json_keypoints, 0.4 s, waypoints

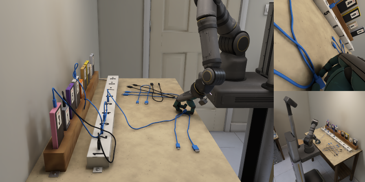R 292 160 818, -12 -22 -97, 83 -56 2, 8, tips 14 25 90, 15 54 91, 6 37 62. Base. Camera 524 1111 1243, -4 -94 -33, -100 3 1
{"arm": {"points": [306.3, 187.2, 933.8, 280.2, 168.1, 817.4, 303.4, 152.6, 818.1], "thumb": [14.1, 24.6, 89.6], "index": [14.8, 53.6, 90.6], "middle": [5.5, 36.6, 62.5]}, "base": [0.0, 0.0, 0.000]}

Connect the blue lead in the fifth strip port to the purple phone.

{"arm": {"points": [306.3, 187.3, 932.0, 281.9, 166.9, 815.7, 301.1, 154.1, 816.2], "thumb": [14.1, 27.6, 90.6], "index": [14.8, 50.1, 91.6], "middle": [5.5, 36.7, 62.7]}, "base": [0.0, -0.1, 0.000]}
